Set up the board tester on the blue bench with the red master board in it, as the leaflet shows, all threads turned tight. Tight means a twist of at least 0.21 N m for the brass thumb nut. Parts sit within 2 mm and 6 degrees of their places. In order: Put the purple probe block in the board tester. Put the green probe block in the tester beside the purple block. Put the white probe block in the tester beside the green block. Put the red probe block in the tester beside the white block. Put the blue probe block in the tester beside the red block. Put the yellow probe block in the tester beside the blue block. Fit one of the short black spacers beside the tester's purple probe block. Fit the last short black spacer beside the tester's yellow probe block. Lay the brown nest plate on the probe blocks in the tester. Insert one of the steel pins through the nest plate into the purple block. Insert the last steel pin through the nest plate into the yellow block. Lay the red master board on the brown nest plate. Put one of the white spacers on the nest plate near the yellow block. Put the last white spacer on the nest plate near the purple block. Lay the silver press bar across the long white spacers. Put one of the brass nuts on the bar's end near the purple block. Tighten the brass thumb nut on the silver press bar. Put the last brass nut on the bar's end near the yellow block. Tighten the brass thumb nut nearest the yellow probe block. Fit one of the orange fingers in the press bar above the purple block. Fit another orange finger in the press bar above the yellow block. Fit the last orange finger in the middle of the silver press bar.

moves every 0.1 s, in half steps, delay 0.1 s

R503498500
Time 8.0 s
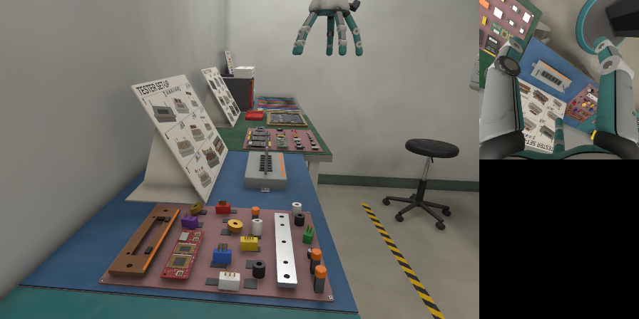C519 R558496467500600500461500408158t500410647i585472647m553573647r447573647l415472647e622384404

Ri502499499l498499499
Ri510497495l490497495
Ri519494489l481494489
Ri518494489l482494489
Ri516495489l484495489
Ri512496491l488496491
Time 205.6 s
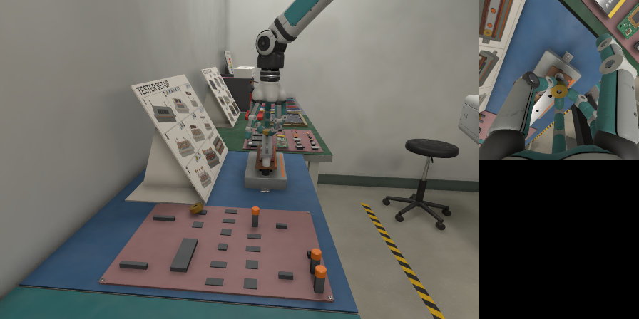C519 R523554479500600500592500461025t500480646i589471645m512517646r488516646l411471645e588433427

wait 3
Rt500504498i501500500m496496498r502496498l499500499
Ri502499499l498499499
Ri503499499m496497498l497499499
Ri503499499l497499499
Rt500502499i501500499m497498499r502498499
Rt500501500i499500500m499499500r500499500l501500500
R501496498500498500500t500499500i498501501m500501500r500501500l502501501
R503496500500494500500m500501500
R503496500500482500500m500501499r499501499
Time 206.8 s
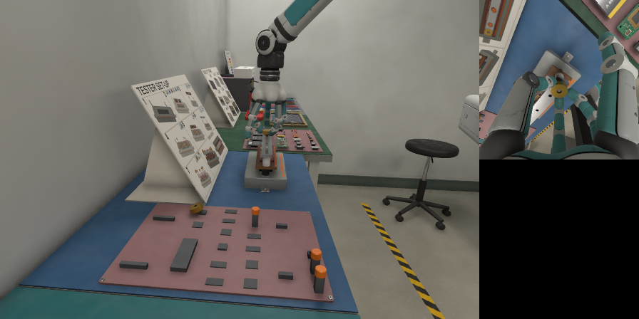C519 R523554479500600500593500462026t500479647i591470644m513517647r488517647l409470644e588433427

R503498500500448500500t500499500m501501500r499501500
R501498498500412500500t500496500m502503500r498503500
R501500498500396500500
R503500500500394500500i503499498l497499498
R503500500500394500500i512496493r499501500l488496493
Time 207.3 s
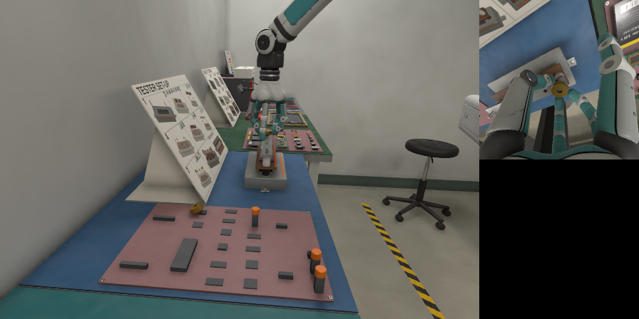C519 R522554479500600500596500528034t500475647i591471645m515520647r486520647l409471645e588433427

R503498500500394500500i515495490l485495490
R503498500500394500500i513496491l486495491
R503498500500394500500i511496491l489496491
R500498500500394500500i508497494l492497494
R500498500500394500500i506498495
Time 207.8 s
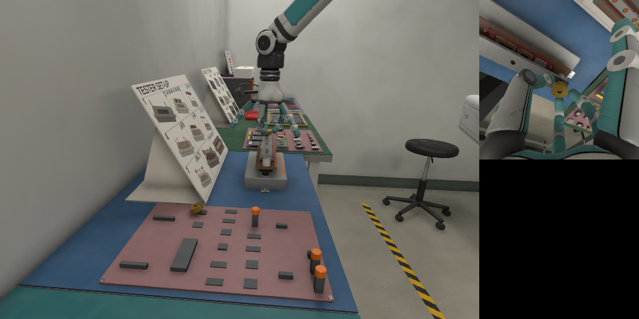C519 R523554479500600501528499596035t500474647i608465633m515521647r485520647l391465633e588433427

R503500500498394499500
R503500500498394499500l499500499
R503498500499394502500
R503498500499392502500
R503498500500394500500
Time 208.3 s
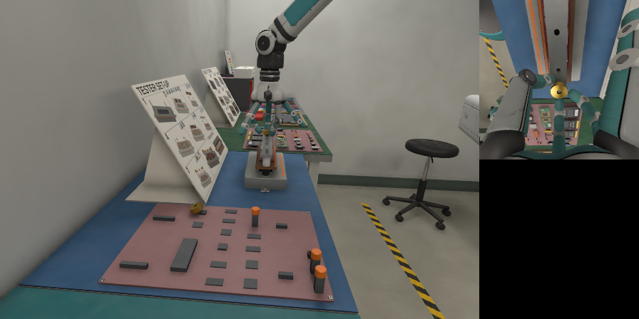C519 R523554479500600500443500582035t500474647i613464629m515521647r485520647l389464631e588433427

R500498500500394500500
R500498500500394500500
R503498500500394500500
R503498500500394500500
R501498498500394500500
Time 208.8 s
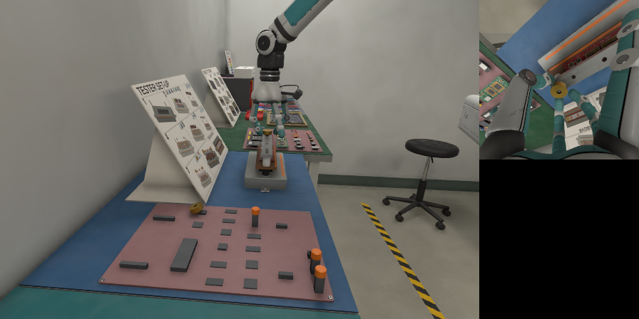C519 R523554479500600500400500496035t500474647i613464629m515521647r485520647l389464631e588433427

R501498498500394500500
R501498498500394500500
R503498500500394500500
R503498500500394500500
R503498500500394500500
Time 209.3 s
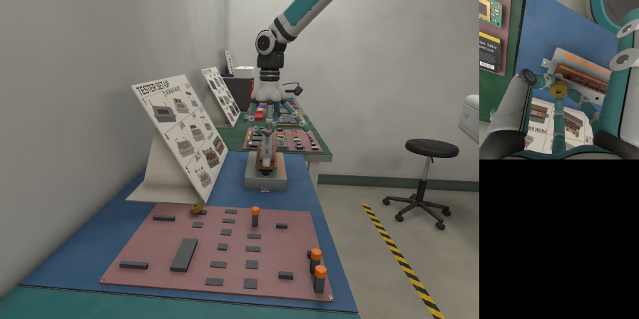C519 R523554479500600500458500409035t500474647i613464629m515521647r485520647l389464631e588433427

R503498500500394500500
R500498500499394502500
R500498500499394502500
R503498500500416500500
R503498500500460500500
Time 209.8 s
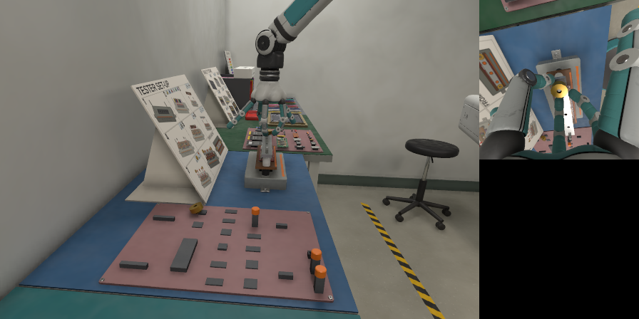C519 R522554479500600500552499415035t500474647i613464629m515521647r485520647l389464631e588433427

R503498500500490500500
hold
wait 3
R501500498
hold
hold
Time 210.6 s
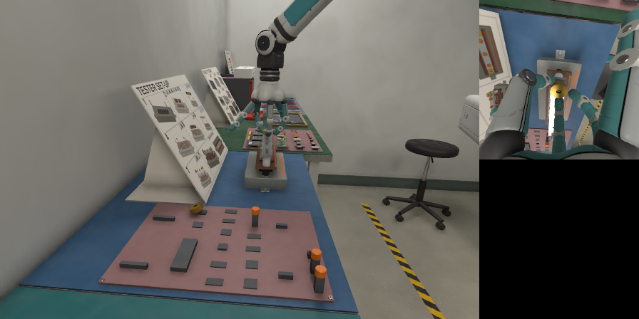C519 R523554479500600500560499420035t500474647i613464629m515521647r485520647l389464631e588433427

R502498501
hold
Rt500502500m499498500r501499500
Rt500505500m497495500r503496500
R503498500502502501500t500505500
R503498500502504501500t500502499m498498499r501498499
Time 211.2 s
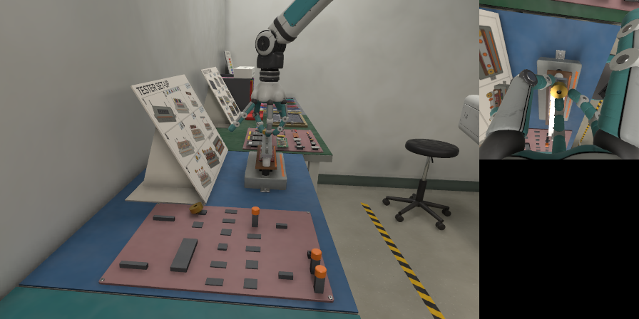C519 R523555479500600500560500420029t500478647i613464629m513518647r487519647l389464631e588433427

R501498498500506500500t500507497i496501503m496495497r504494497l501500500
R501498498500510500500t500508496i494502505m496495496l505501504
R503498500500520500500i494502505m496495497r504494497l507502506
R503498500500552500500i494502505m496495497l505502504
R503498500500584500500t500508496i494502505r504494497l503501503
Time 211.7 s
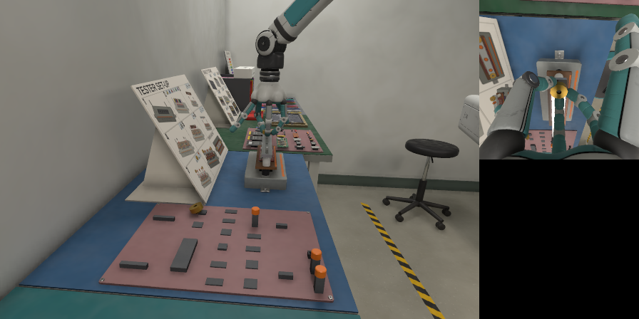C519 R523555479500600500552500415025t500480646i608465633m512516646r488517646l395466636e588433427

R503496500500600500500i494502504m495495497l503501502
R503496500500604500500t500510495i494502504m494493496r505492496
R503498500500604500500i493502504r505492495
R503498500500604500500i493502504
R503496500500602500500i493502504
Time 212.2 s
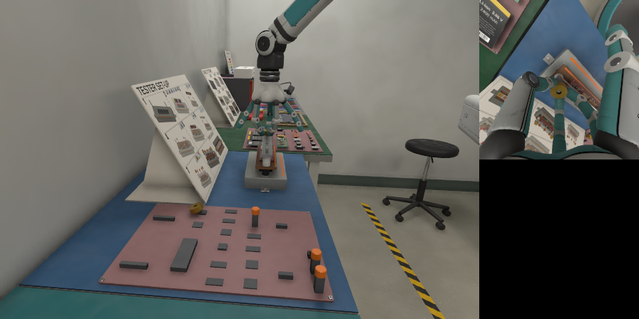C519 R523555479500600500467500406024t500480646i599468640m512515646r488517646l402468641e588433427

R503496500500602500500i494502503m494494496r505492496l498499498
R503496500500604500500i495502503
R503496500500604500500
R501496498500604500500
R501496498500604500500
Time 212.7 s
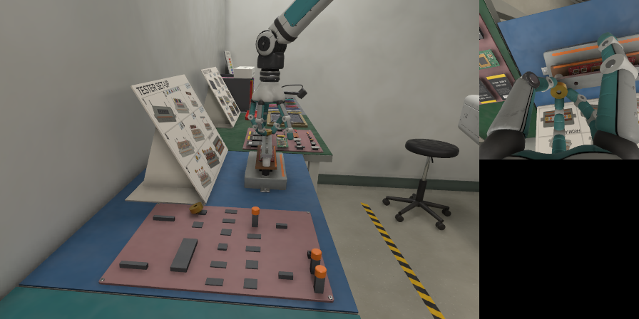C519 R523555479500600500401500483024t500481646i590471645m512516646r488517646l405469643e588433427

R503496500500602500500t500508496i499500500m495494496
R503496500500602500500
R503496500500604500500
R503496500500604500500
R501496498500604500500
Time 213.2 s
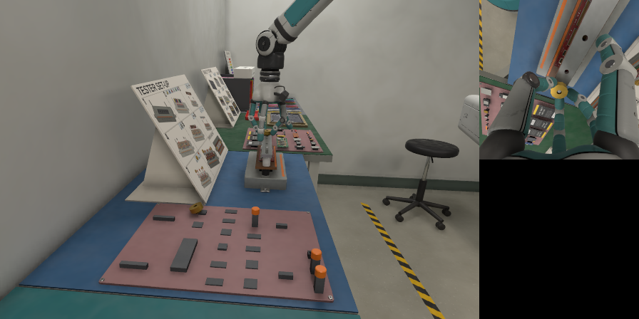C519 R523555479500600500430500572024t500481646i589471645m512516646r489517646l405469643e588433427

R501496498500604500500
R501496498500602500500m493494496r504492496
R503496500500602500500
R503496500500604500500m493495496
R503496500500604500500
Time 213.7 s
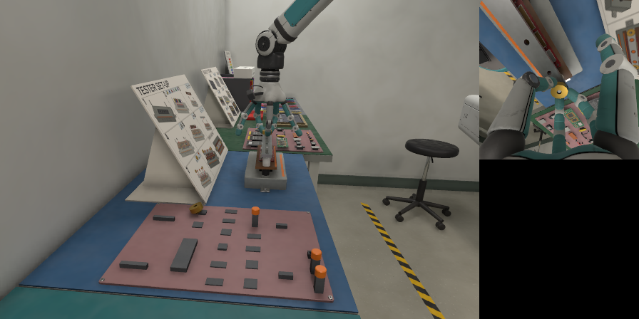C519 R523555479500600500510500600024t500480646i589471645m512516646r489517646l405469643e588433427

R501496498500604500500
R501496498500604500500
R503496500500604500500
R503496500500602500500
R501496498501602498500
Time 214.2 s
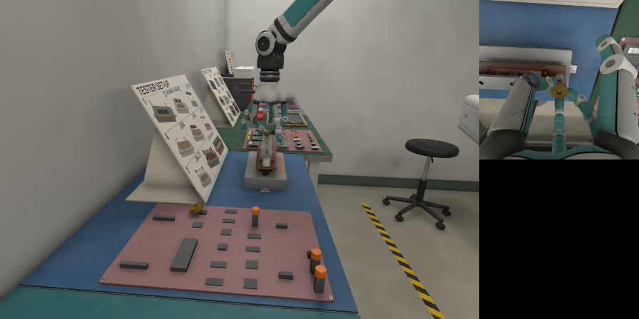C519 R523555479500600499588500548024t500480646i589471645m512516646r488517646l405469643e588434427

R501496498501604498500
R503496500502604501500
R503496500502576501500
R501496498500534500500
R501496498
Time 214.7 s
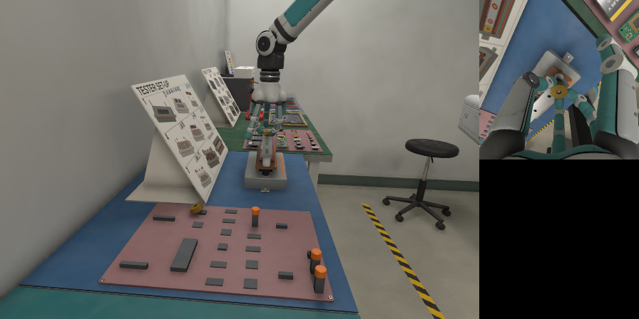C519 R523555479500600500592500462024t500480646i589471645m512516646r488517646l405469643e588433427

hold
R503496500500500500500
hold
Rt500506497m496497498r503495497l496499498
Rt500502499m499499499r501498499l499500499
R501496498500498500500t500499500m500501500r500501500l501500500
R501496498500494500500m500501500
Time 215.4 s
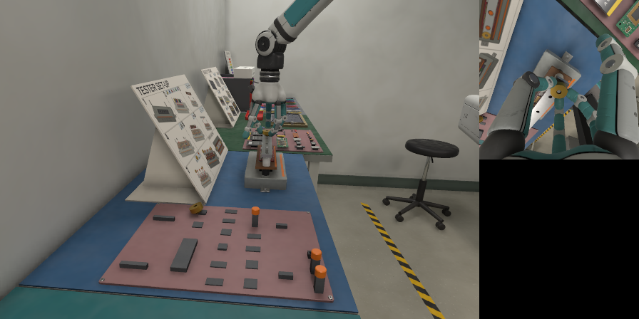C519 R523555479500600500591500458025t500480646i589471645m512516646r488517646l404469643e588434427

R501496498500482500500t500499500m500501500r499501500l503501502
R503498500500448500500m501501500l501500501
R503498500500414500500t500497500i504499498m502502500r498502500l499500500
R503500500500398500500l497499498
R501498498499396502500i504499498l496499497
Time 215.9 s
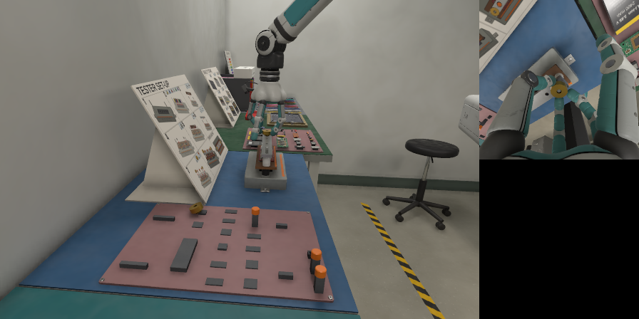C519 R523555479500600500600500495030t500477646i589471645m513518646r487519646l406469644e588433427

R501498498499396502500i510496494m501501500l490497493
R503498500500396500500i512496492m501501500l491497494
R503500500500396500500t500499500i512496492l486496490
R502500501500396500500i509497494l493498494
R502498501500396500500i506498495m500501500
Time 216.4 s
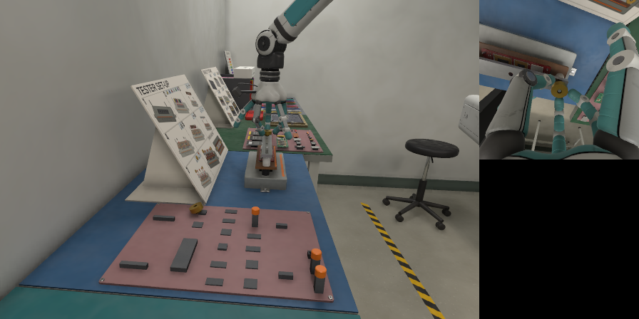C519 R523555479500600500560500580034t500475646i603467637m515520646r485520647l397466638e588433427

R503498500500396500500i506498495l496499497
R501498498500396500500i505498496
R501498498500396500500i503499498
R503498500500396500500i502500499l496499497
R503498500500396500500l496499497
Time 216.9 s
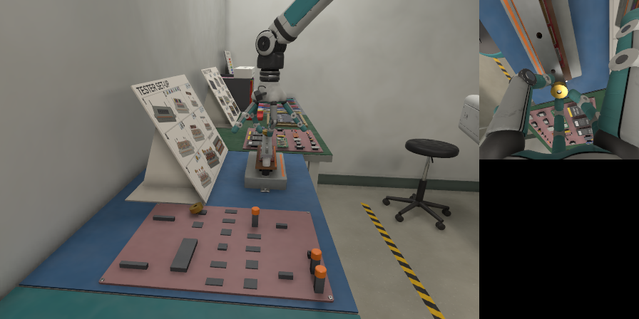C519 R523555479500600500458500591035t500474646i612463630m515521646r485520647l392465634e588433427

R502498501498396499500l496498496
R500498500498396499500
R501500498500396500500l497499497
R503498500500396500500
R503498500500396500500i501499499
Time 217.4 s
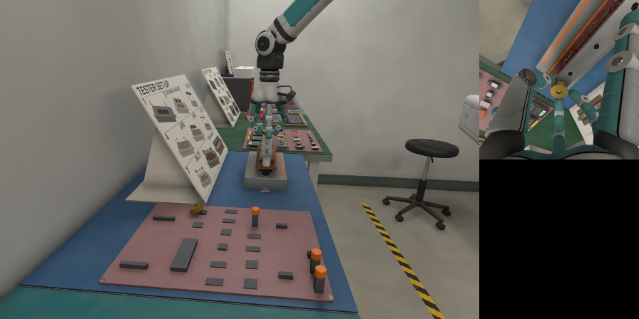C519 R522555479500600500403500526035t500474646i612464630m515521646r485520647l390464632e588433427

R503498500500396500500l497499497
R501498498500396500500
R501498498500396500500
R503498500500396500500
R503498500500396500500
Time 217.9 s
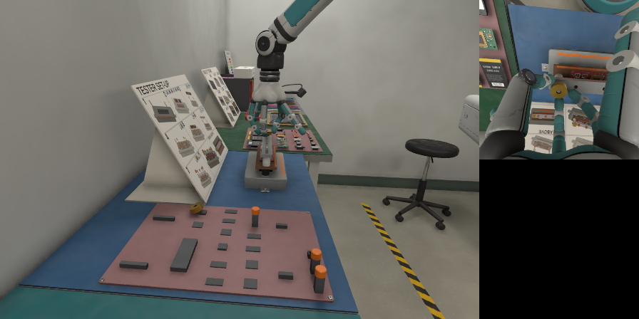C519 R523555479500600500432500427035t500474646i613463629m515521646r485520647l389464631e588433427

R502498501500396500500
R500498500500396500500
R501498498500396500500
R503498500499396502500
R503498500499398502500
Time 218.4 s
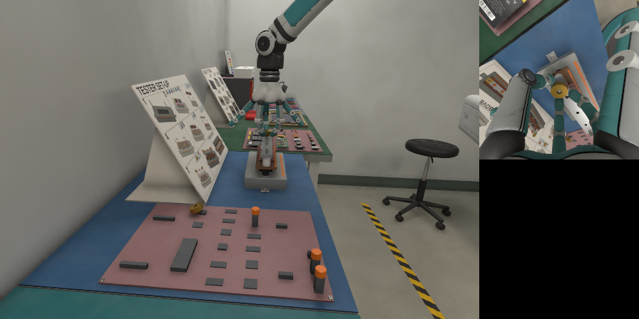C519 R522555479500600500523500403035t500474646i613463629m515521646r485520647l389464631e588433427

R503498500500428500500
R501498498500470500500
R501498498500494500500
hold
Rl498499498
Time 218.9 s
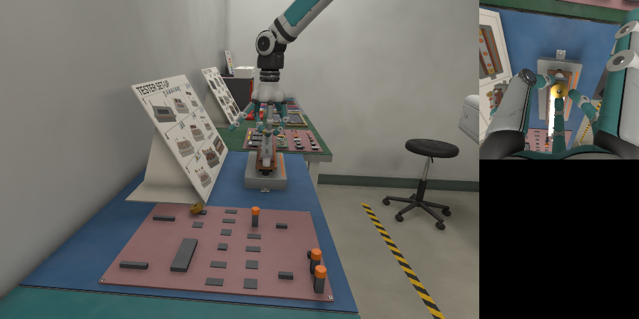C519 R523555479500600500561500421035t500474646i613463629m515521646r485520647l389464631e588433427

Rt500504500m498497500r502497500
R502498501500502500500m498496500r503496500
R502498501500504500500t500505500m497496500r503496500
R503498500500504500500t500503499m498498499r502498499
R503498500500508500500t500508496i497501502m496494496r504494496l503501502
R503498500500514500500t500513493i494502505m494491494r507490494l506502506
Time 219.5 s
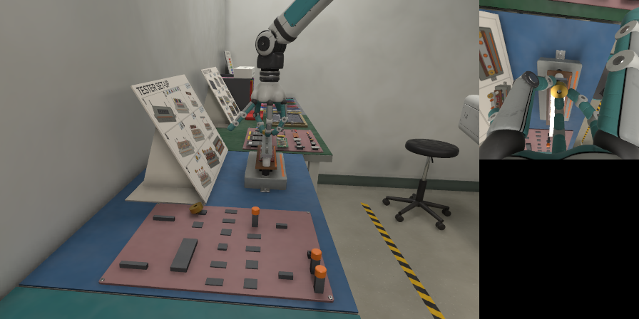C519 R523555479500600500559500419027t500478647i613463629m513518647r488517647l387463629e588434427

R503498500500542500500t500512494i494502505l508503507
R503498500502576501500t500512494i494502505l507502505
R503496500502598501500t500511494i494502505m495494496r504491495l506502504
R501496498500604500500t500512494i494502505m494493496r505490495l506502504
R501498498500604500500i494502504l506502504
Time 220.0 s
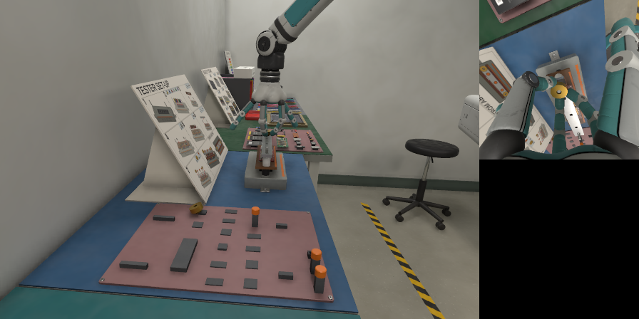C519 R523555479500600500512500401024t500480646i604466636m512516645r489517646l398467638e588433427

R503496500500602500500i494502504l506502504
R503496500500602500500i495502503l506502504
R503498500500604500500t500511494i495502503r505489494
R501496498500604500500
R501496498500604500500i496501502m495493496r504490494
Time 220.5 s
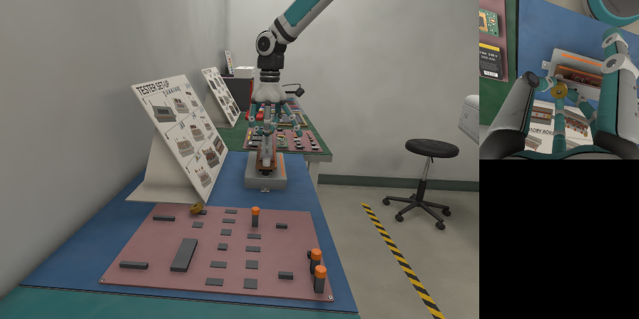C519 R523555479500600500419500442024t500480646i595469642m512516645r489517646l406469643e588433427

R503498500500604500500
R503496500500604500500i497501501m495494496
R503496500500604500500i497501501r504489495
R503496500500602500500i497501501m494493496
R503496500500602500500
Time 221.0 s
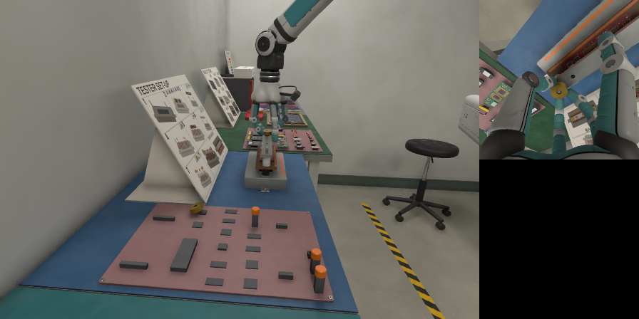C519 R523555479500600500403500526025t500480646i591470644m512516645r488517646l407470644e588433427

R503496500500604500500
R503496500500604500500
R503496500502604501500
R503496500502604501500
R503496500500604500500
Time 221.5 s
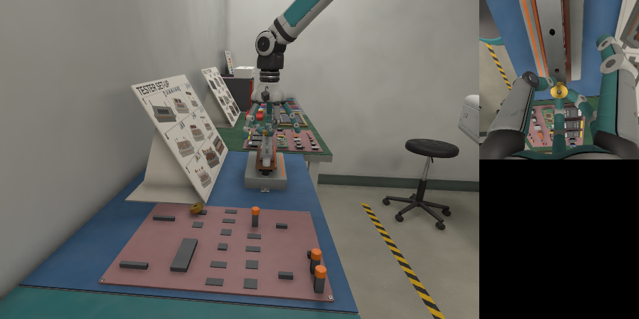C519 R523555479500600500476500597025t500480646i589471645m512517646r488517646l407470644e588433427

R503496500500604500500
R503496500500602500500
R503496500500602500500m495493496
R503496500500604500500
R501496498500604500500
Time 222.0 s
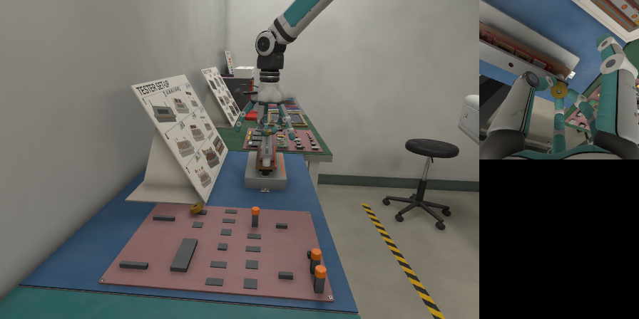C519 R523555479500600500566500575024t500480646i589471645m512516646r489516646l407470644e588434427

R501496498500604500500
R503496500502604501500
R503496500502604501500
R501496498500602500500
R501496498500586500500
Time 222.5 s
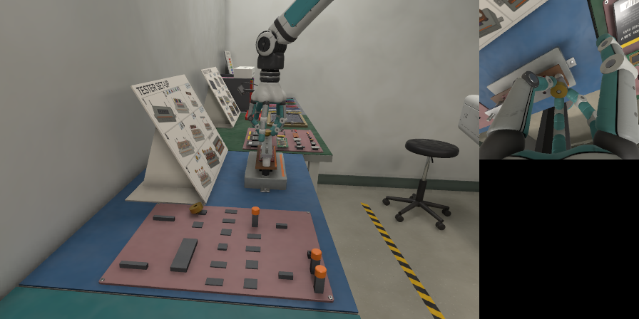C519 R523555479500600500600500497024t500480646i589471645m512516646r488516646l407470644e588433427

R501496498500548500500
hold
Rt500508496m497497498r502492496
Rt500507496
Rr501492496
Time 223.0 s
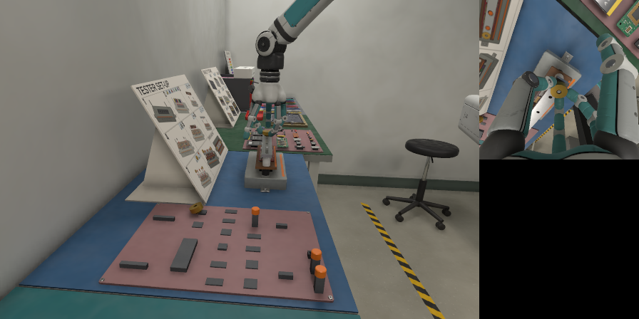C519 R523555479500600500591500458025t500479646i589471645m512516646r488516646l407470644e588434427

Rt500508496
R501494498t500509496
Rm496496497r503492496
Rt500510495m496495497
hold
Rt500511495m496494497r503491496
Rt500510495m496495497
Rt500504498m498498499r501496498
Rt500499500m500501500r500500499
R501494498500496500500r500501500
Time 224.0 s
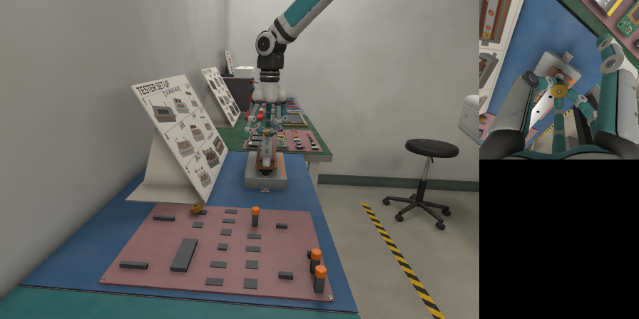C519 R523555479500600500591500459026t500478646i589471645m512517646r488517646l407470644e588433427

R501496498500490500500t500499500m501501500r499501500
R503498500500458500500
R503500500500420500500t500498500m501501500r498502500
R503500500500402500500
R503500500500398500500m501501499r499501500
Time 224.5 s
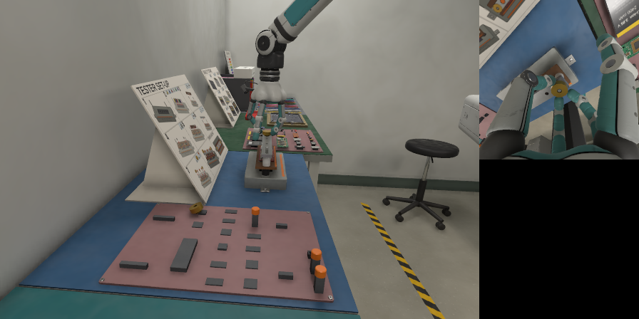C519 R522555479500600500600500499030t500477646i589471645m513519646r486518646l407470644e588433427

R503498500500396500500t500499500i510497494m501501500r499501500l491497494
R501498498500396500500i516495491l489497493
R501498498500396500500t500499500i514495491r499501500l489496492
R503500500500396500500i511496492m501501500l490497492
R502500501500396500500i509497493l492497493
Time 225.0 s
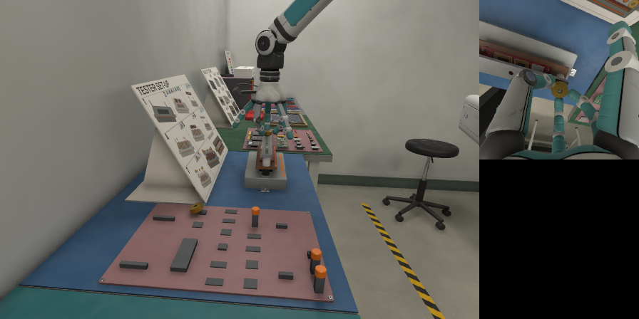C519 R523555479500600501549499587034t500475646i605466635m514520646r485520646l395466636e588433427

R502498501498396499500l493498494
R503498500498396499500i504499496
R503498500499396502500i502500498
R501498498499396502500
R501498498500396500500
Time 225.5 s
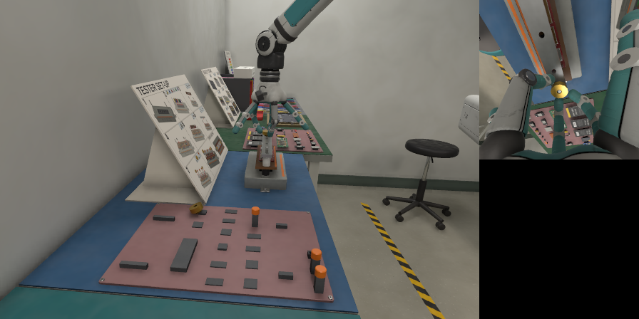C519 R523555479500600500464500593035t500475646i612464630m515521646r485520646l388464630e588433427

R501500498500396500500
R502498501500396500500
R502498501500396500500
R503498500500396500500
R503498500500396500500
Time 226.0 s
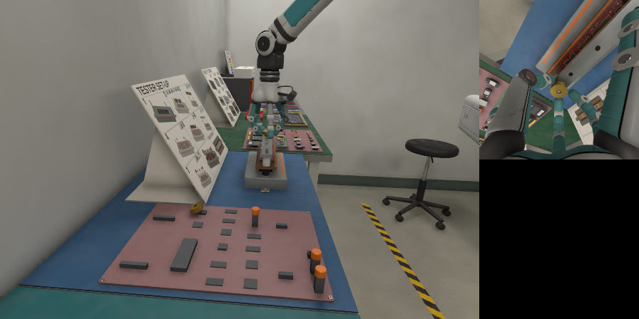C519 R523555479500600500401500512035t500475646i613464629m515521646r485520646l388464630e588433427

R501498498500396500500
R501498498500396500500
R503498500500396500500
R503498500500396500500
R503498500500396500500
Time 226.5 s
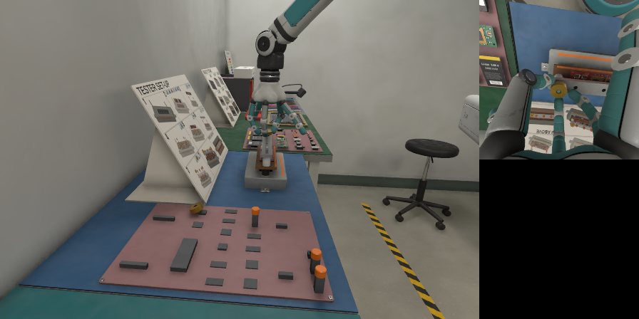C519 R523555479500600500427500431035t500475646i613464629m515521646r485520646l388464630e588433427

R501498498500396500500
R500498500500396500500
R500498500500396500500
R503498500500396500500
R503498500499396502500
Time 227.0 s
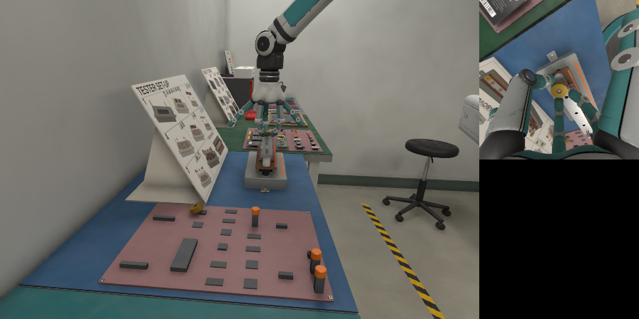C519 R522555479500600500516500401035t500475646i613464629m515521646r485520646l388464630e588434427

R503498500499416502500
R503498500500458500500
R503498500500488500500
hold
hold
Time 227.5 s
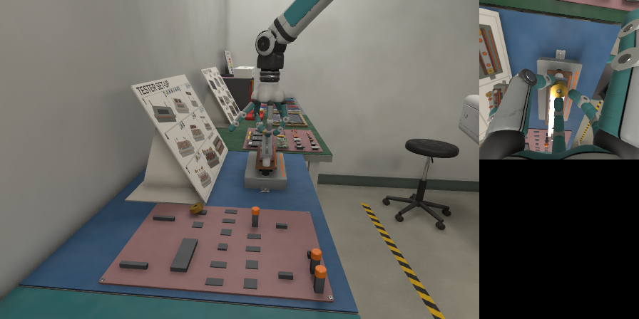C519 R523555479500600500561500421035t500475646i613464629m515521646r485520646l388464630e588434427

R501498498500502500500t500503500m499498500r502499500
R501498498500504500500t500505500m498497500r503497500
hold
R502498501502504501500t500503500m498497500r502497500
R503498500502510501500t500502499m500499500r500499500
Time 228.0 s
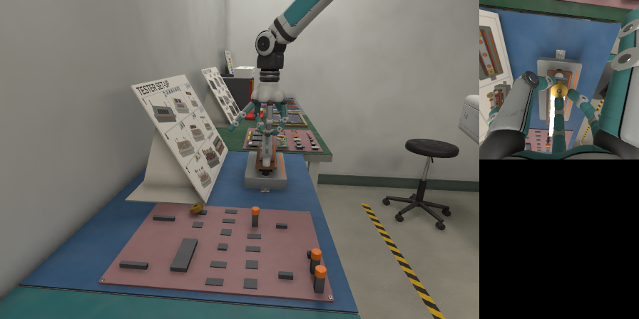C519 R522555479500600500559500419028t500479647i613464629m513518646r487518646l388464630e588434427

R503498500500520500500t500507496i496501503m497495497r503496497l503501503
R503500500500552500500t500509495i494502505m496494496r504495496l506502505
R503500500500586500500i494502505
R503498500500600500500t500510495i494502505m494493496r504494497l506502505
R501498498500604500500t500514493i494502505m493491495r506492496l506502505
